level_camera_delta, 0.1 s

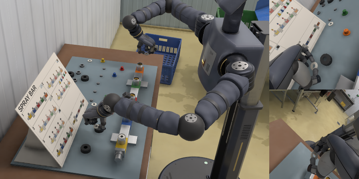R 118 956 1713, 0 100 0, 100 0 7, 10, tips 18 29 107, 18 63 109, 6 44 64, -10 41 58, -21 41 52. L -107 1008 1157, 0 100 0, 74 0 -67, 10, tips 18 -28 107, 18 -63 109, 7 -44 64, -10 -41 57, -21 -40 52. Camera 1063, 3 57 82, 100 -5 0

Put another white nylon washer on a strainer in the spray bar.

R487490453500511500490t500506497i501492497m500501499r499501499l500500500 L528482510500500499490t500495497i501507497m500499500r499499499l500500500
